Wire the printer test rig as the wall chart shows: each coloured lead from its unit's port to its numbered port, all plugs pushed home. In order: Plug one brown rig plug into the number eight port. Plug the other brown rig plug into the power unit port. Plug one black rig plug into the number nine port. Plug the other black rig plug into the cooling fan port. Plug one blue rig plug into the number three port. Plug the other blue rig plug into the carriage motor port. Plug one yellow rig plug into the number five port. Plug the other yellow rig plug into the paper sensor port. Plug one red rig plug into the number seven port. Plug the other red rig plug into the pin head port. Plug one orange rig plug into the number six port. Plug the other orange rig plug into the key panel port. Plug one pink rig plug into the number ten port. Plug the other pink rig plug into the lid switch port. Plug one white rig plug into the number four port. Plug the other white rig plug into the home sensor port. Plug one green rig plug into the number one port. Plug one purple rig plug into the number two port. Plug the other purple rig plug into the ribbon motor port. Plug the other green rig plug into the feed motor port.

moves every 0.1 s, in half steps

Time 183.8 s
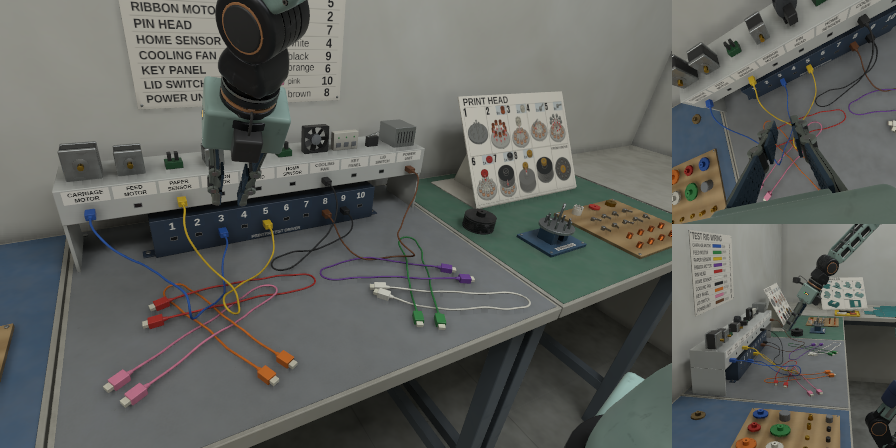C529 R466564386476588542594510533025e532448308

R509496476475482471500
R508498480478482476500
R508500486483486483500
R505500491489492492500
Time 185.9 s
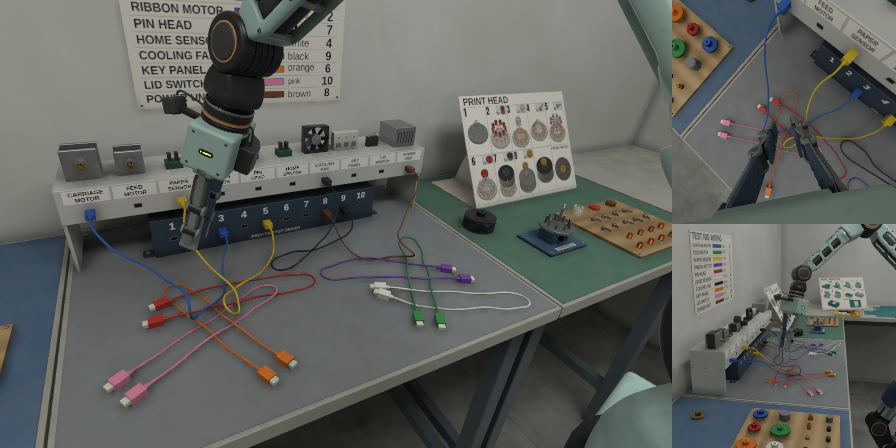C529 R452580382467594502506500600025e537466341

R465538505500436506500
R465540505500438506500
R468540502497442506500
R470538502499446504500
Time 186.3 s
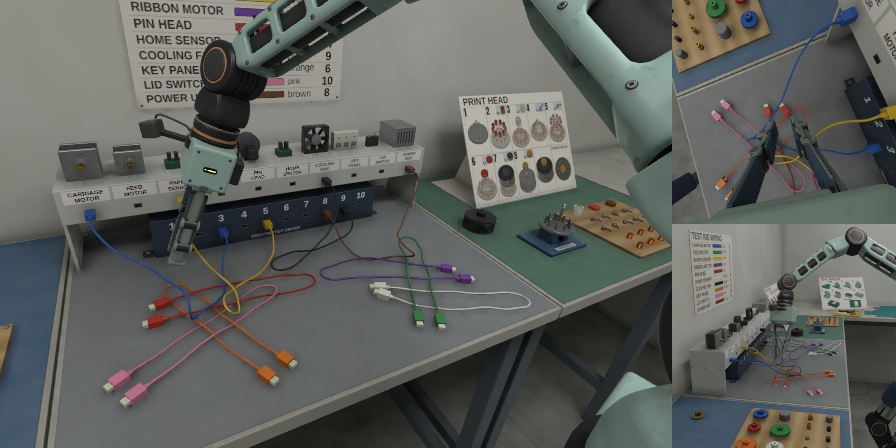C529 R444589382466593484460501592025e536484355

R473536502499454504500
R477530500499464504500
R486528500500480503500
R492526500
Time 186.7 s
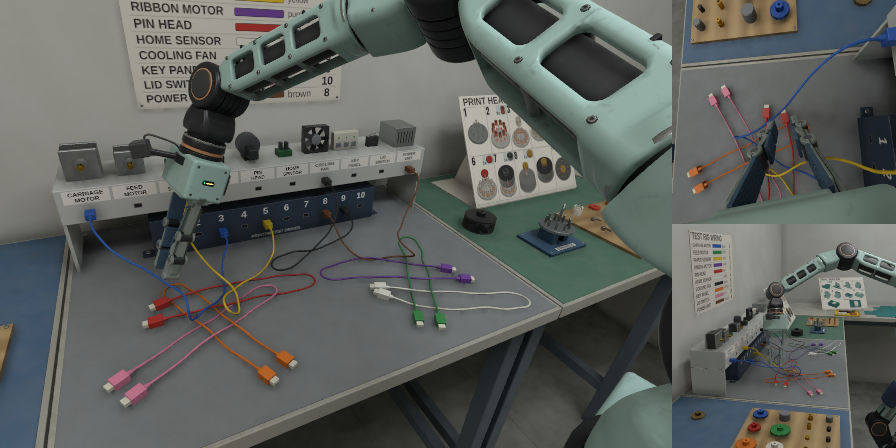C529 R439596383470592474436501577025e530497360

R494516500
R497504500500500500500
hold
hold
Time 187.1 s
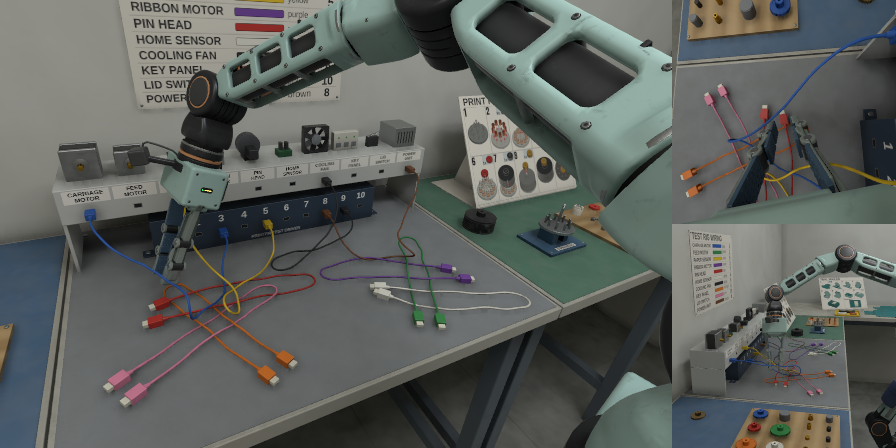C529 R439598383470592474436501577025e529499360

hold
R506480503
R509456503500504500500
R507434496500510500500e522454488
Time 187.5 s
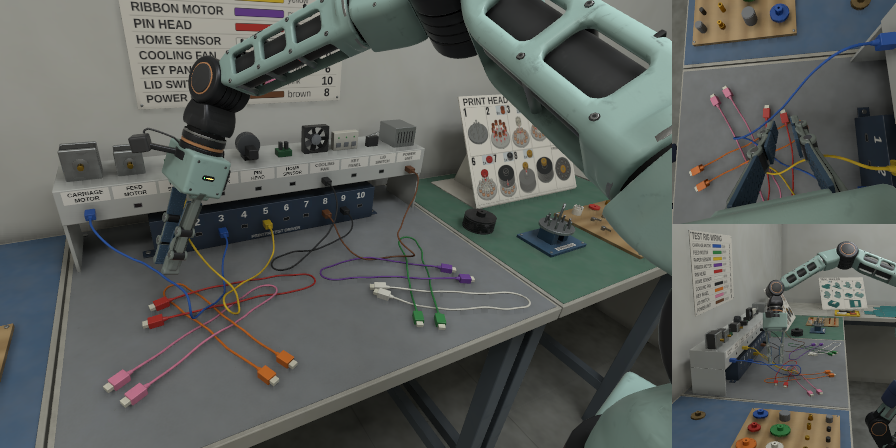C529 R440592383469592475438500578025e531496360

R502426483501516499500e524442481
R491438461501522499500e514432469
R479466441501526499500e498438462
R470510438500524497500
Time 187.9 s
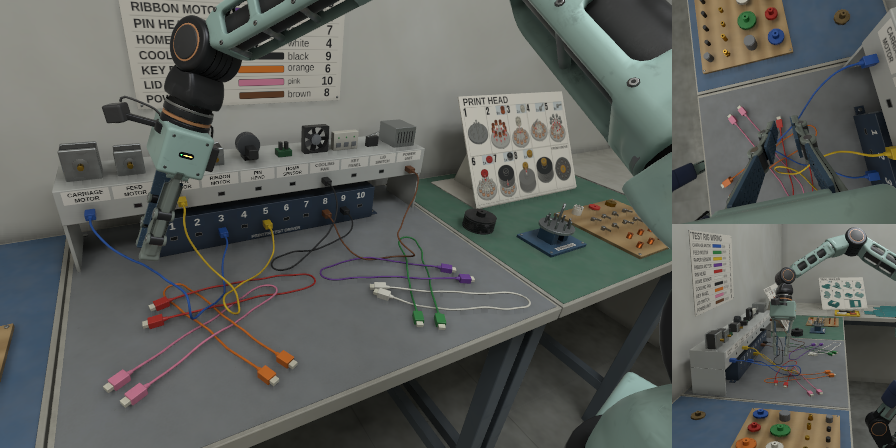C529 R437581373466592482452499588025e534482353

R475548451499516499500
R485570469500508500500
R498574484500504500500
R506558494
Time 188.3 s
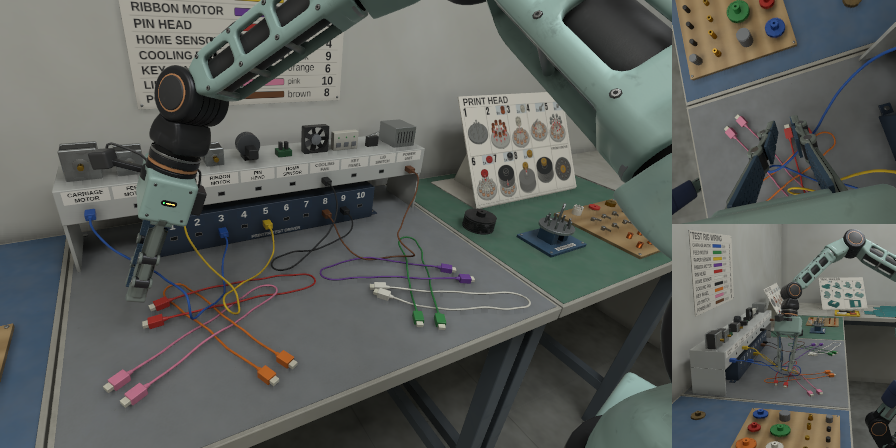C529 R434596367466593484458501591025e529484353

R507540501
R504520501
hold
hold
hold
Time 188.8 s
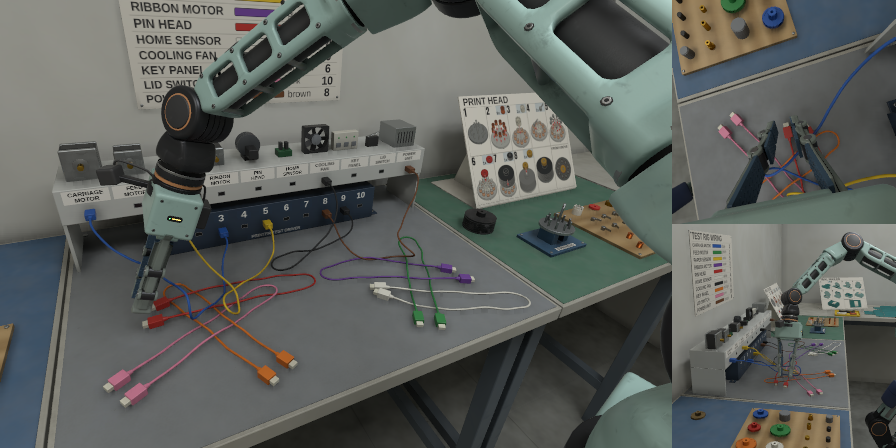C529 R435599368466593484458500591025e528487354

hold
R509508505
R519518510
R520532511501500499500
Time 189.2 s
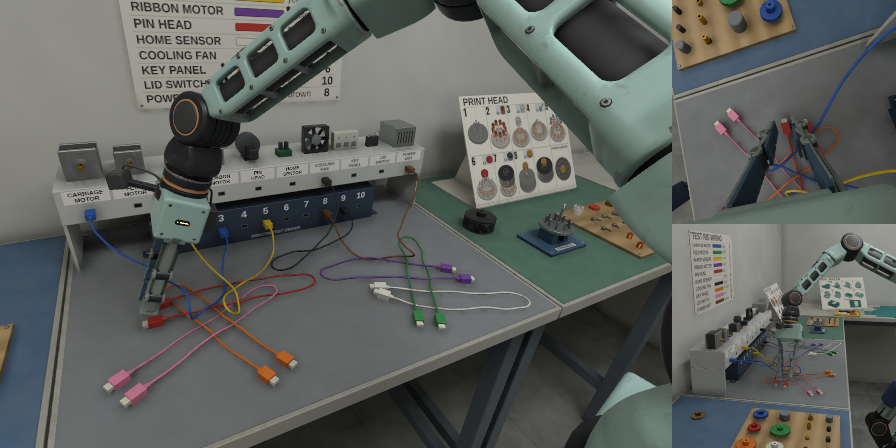C529 R438602369466593484458500591025e529487355

R516540507
R509536503
R503524503
R501512501
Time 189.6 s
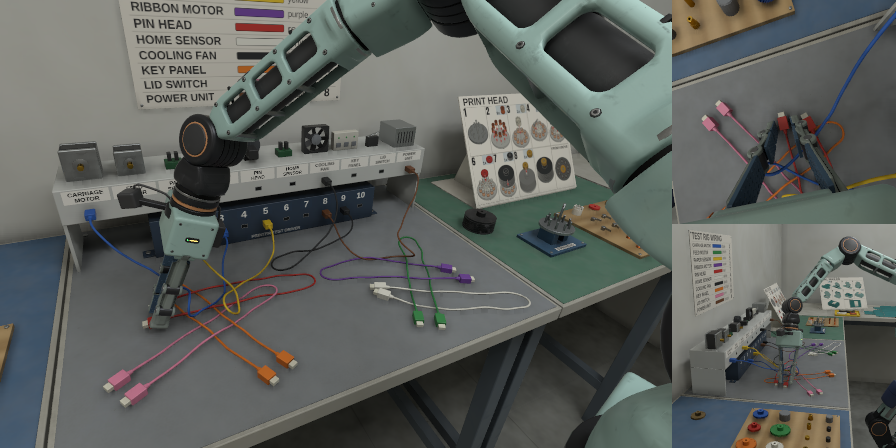C529 R439609370466593484458500591025e529491357

hold
hold
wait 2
R500500500500500500475
hold
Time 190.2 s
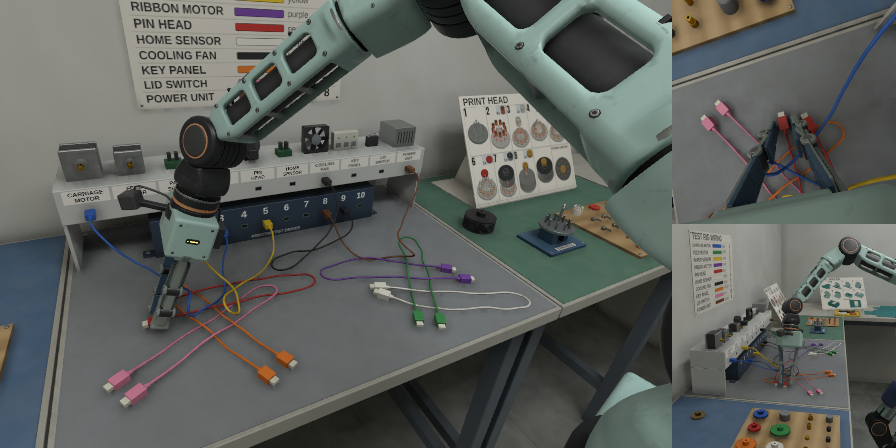C529 R439609370466593484458500591023e529491357

hold
hold
hold
hold
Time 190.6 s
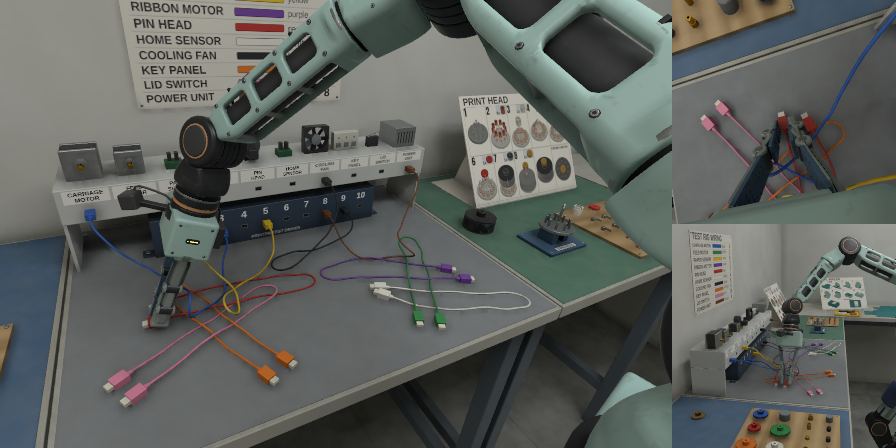C529 R439609370466593484458500591015e529491357

R500490500
R500472500
R506448506500510500500
R514426511499522501500
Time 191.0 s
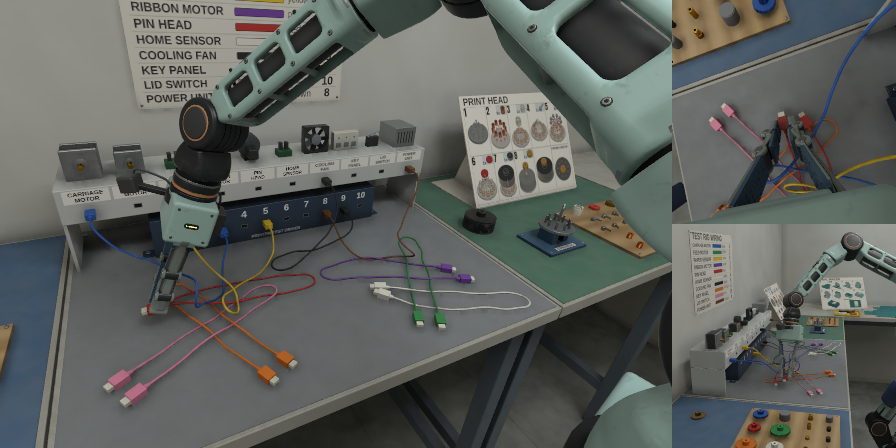C529 R440601371465593487463500593015e530487355

R526414522499534501500
R540416536499542499500
R552424550499546499500
R561434561499548501500
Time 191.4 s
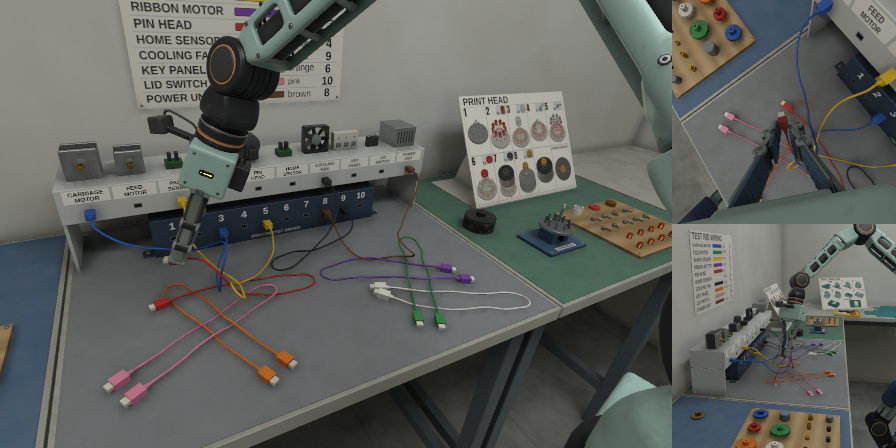C529 R450583380462593498495500600015e538471346

R565444568499548501500
R568452571500546500500
R571460576500546500500
R571466579500546500500
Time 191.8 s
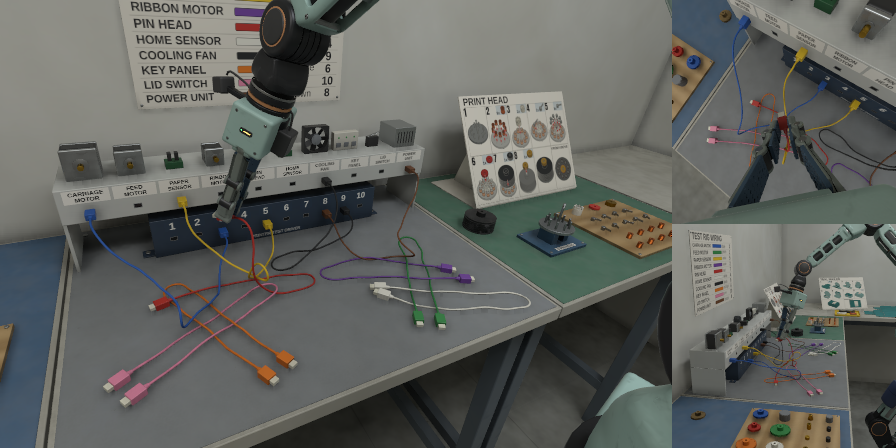C529 R465573395463592511530501595015e546462339

R571472582500544500500
R572478583501544499500
R574484585501546499500
R570490586500546500500
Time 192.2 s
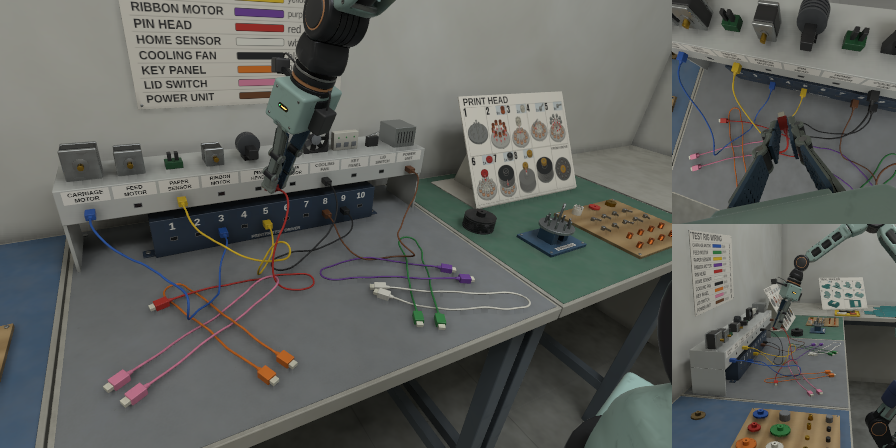C529 R481569414469592523560501580015e548459337

R564498586500546500500
R563506588501550499500
R554524585503548500500
R540546577503540500500
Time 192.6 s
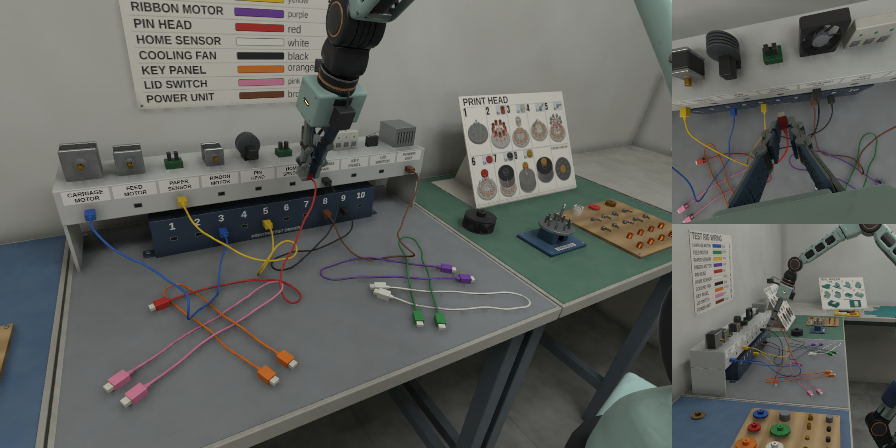C529 R494572432479592532584501553015e545463341

R525572560501530499500
R508594535
R497598514e485550538
R494586506e491544533
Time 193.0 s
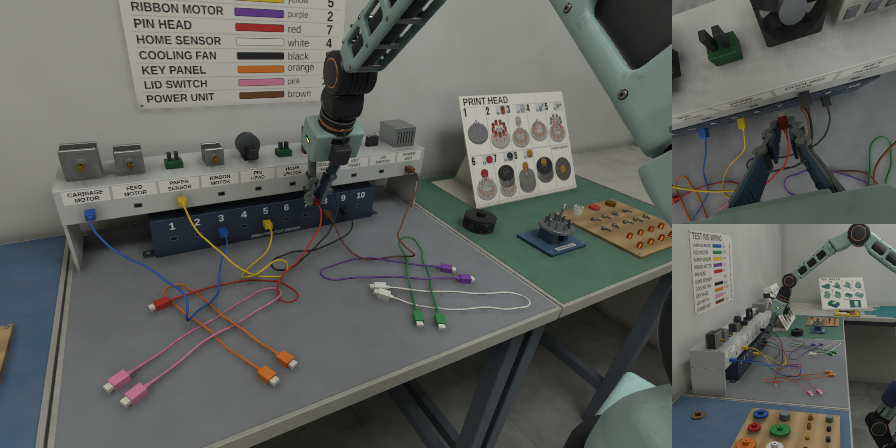C529 R496591439483592534589500545015e540475350

R496568502
R497548503
R499526501
hold
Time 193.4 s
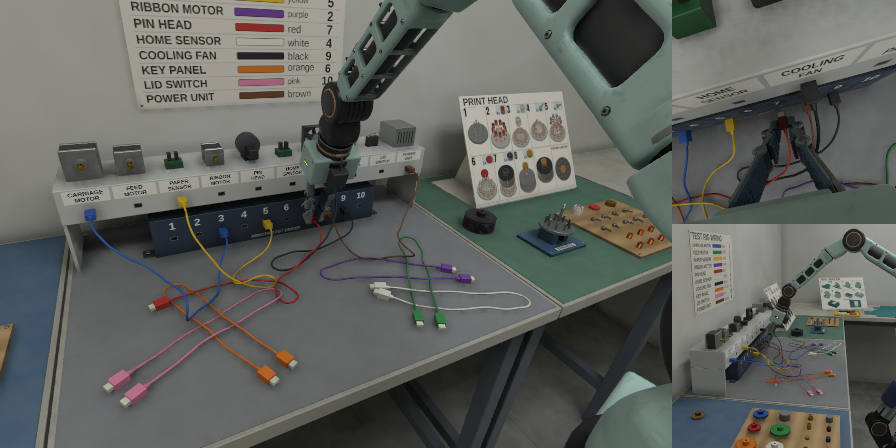C529 R496600440483592534589500545015e538481354

hold
hold
hold
hold
R496502504504500501500
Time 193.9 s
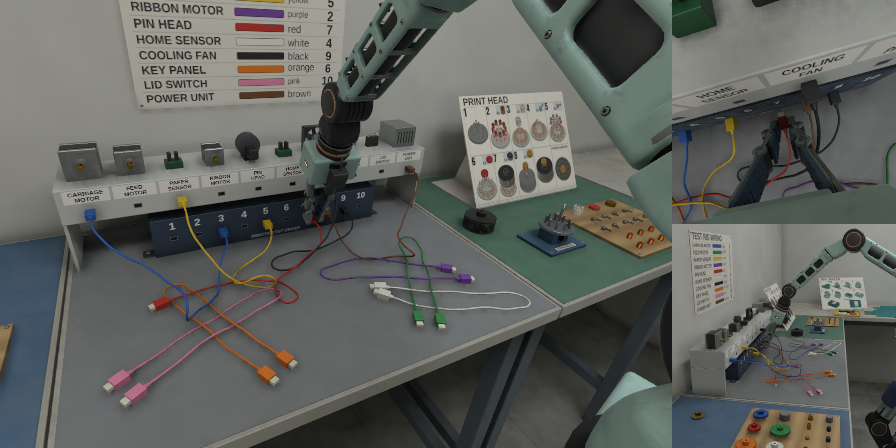C529 R496600440482592535589500545015e538481354

R493504510506502503500
R495506511
R496506510501500501500
R496506507
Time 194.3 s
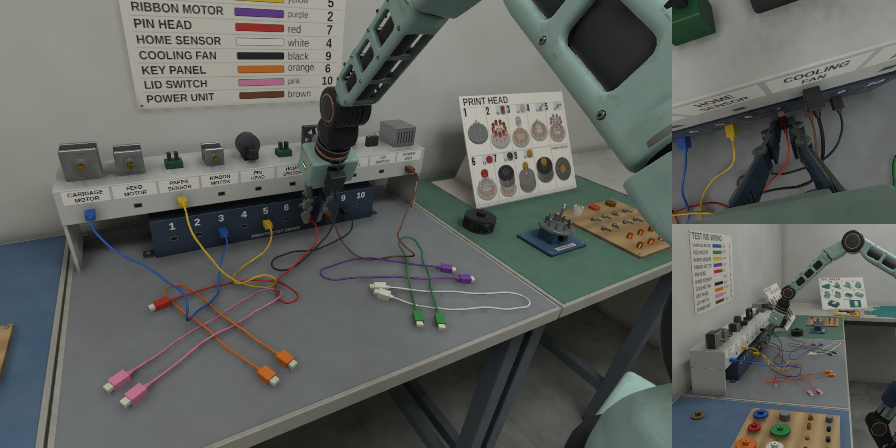C529 R494602442481591537590500545015e538482355

R495504509
R493502513
R490502516
R489502520
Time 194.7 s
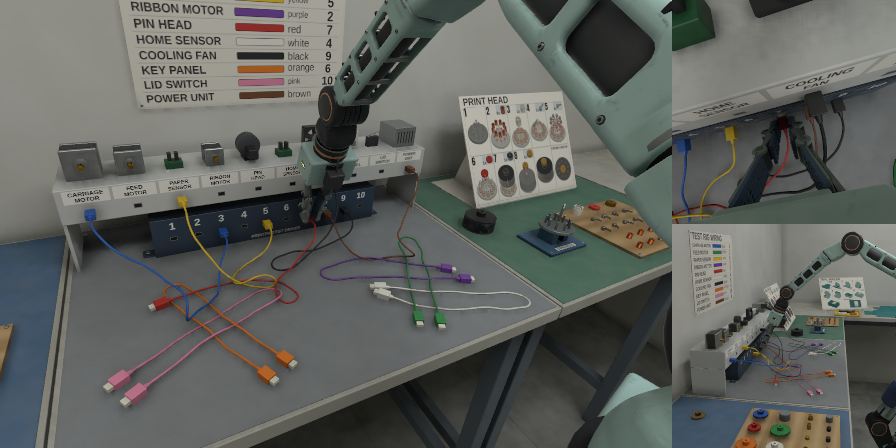C529 R494602443482592536589500545015e537484356

R488504524
R488504524
hold
hold
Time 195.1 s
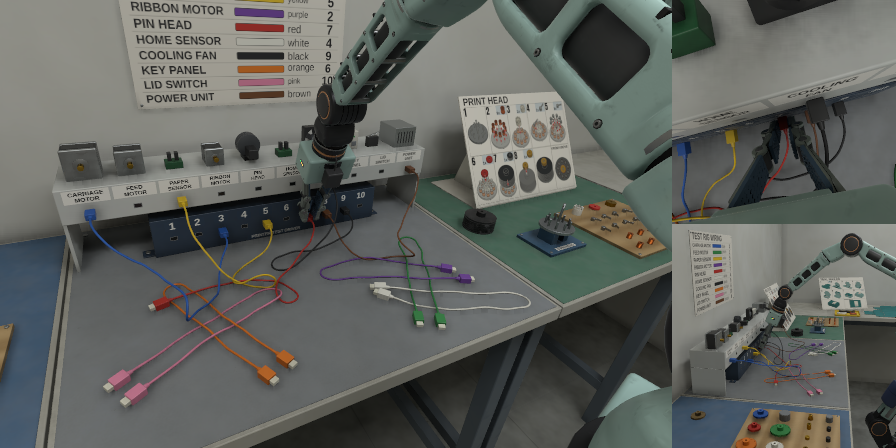C529 R493602445482592535589500545015e537486357

hold
R495502509
R499500501
R500500497
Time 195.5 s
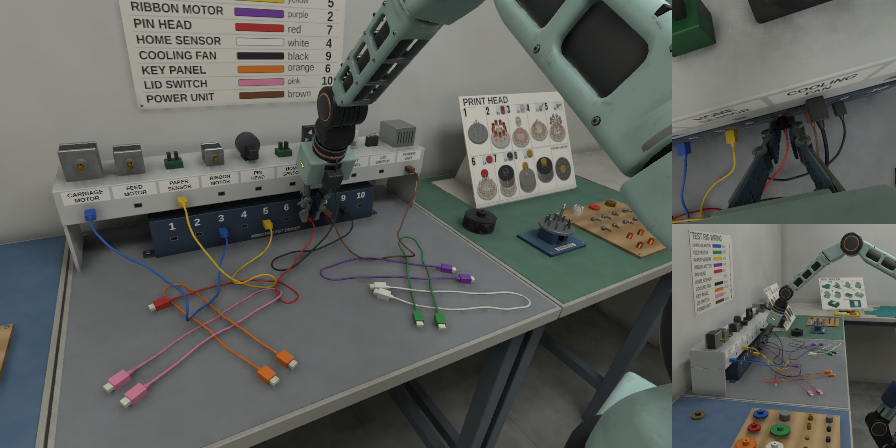C529 R493602444481591537590500545015e537485356

R503498494
hold
hold
hold
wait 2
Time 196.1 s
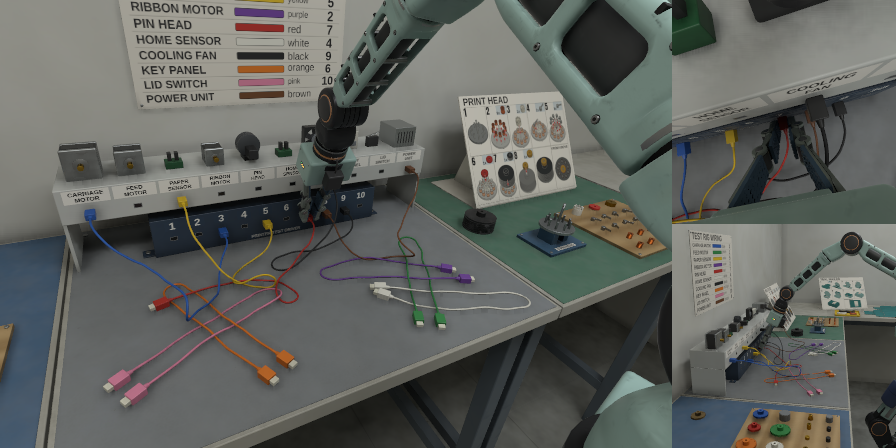C529 R493602444481591537589500545015e537484356

R503498494499500499511
hold
hold
hold
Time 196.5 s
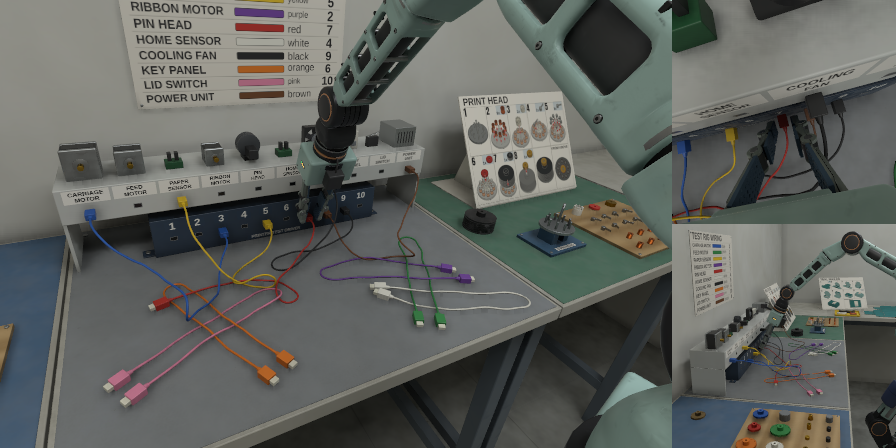C529 R494602444482591537590500545026e537484356

R501490499
R503470494
R507444487501500501500
R509418479
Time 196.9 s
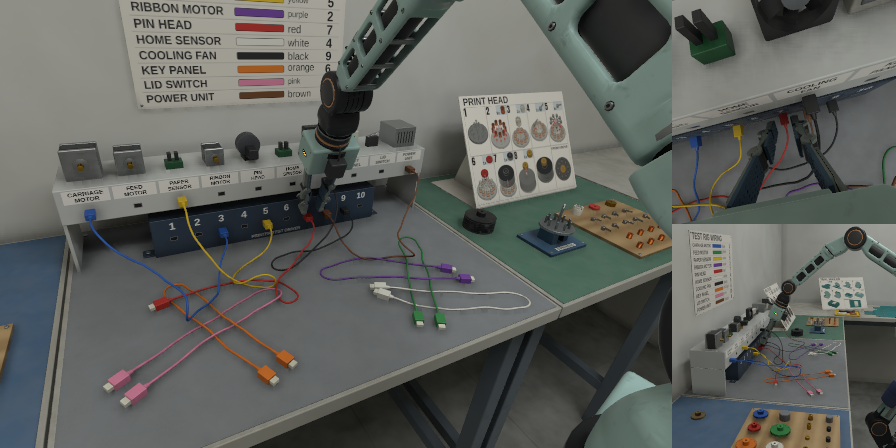C529 R495593442481591537590500545026e538479353

R513406463500492500500
R513414440499480499500
R506436428497464497500
R491460425496448496500
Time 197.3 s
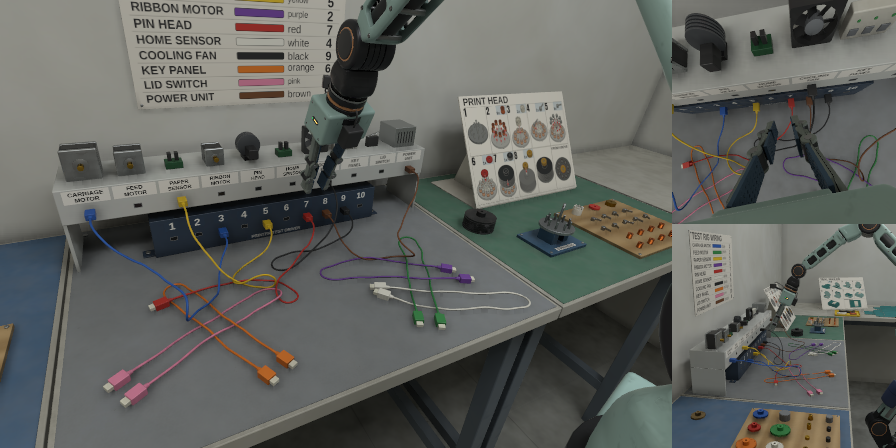C529 R496576429475591533579499561026e547464343

R477476425493438496500
R465484430493436496500
R453490433496436496500
R442496433496436496500
